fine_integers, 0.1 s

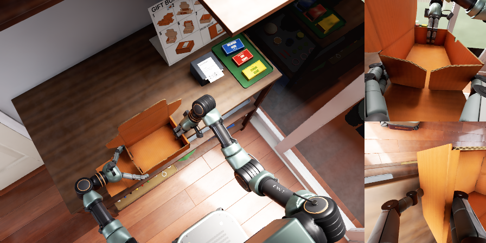R 596 -118 883, 5 43 -90, 1 90 43, 5, tips 0 -11 143, 12 11 144, -12 12 145. L 607 105 898, 5 -95 -29, -100 -6 2, 126, tips 0 90 135, 12 -78 142, -12 -79 143. Base. Camera 278 94 2089, 28 -20 -94, -56 -83 1
59642,-11826,88307,328,30165,6865,537,0,-1084,14287,1151,1143,14443,-1151,1182,14519,60687,10502,89780,14807,-13768,10761,12610,0,8966,13496,1151,-7802,14235,-1152,-7853,14336,0,0,0

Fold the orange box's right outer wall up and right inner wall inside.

59720,-11575,88398,310,30129,6961,840,0,-1296,14288,1151,1346,14446,-1151,1384,14522,60673,10316,89692,14793,-13749,10744,12610,0,7071,14499,1151,-6506,14794,-1151,-5604,15089,-6,1,1
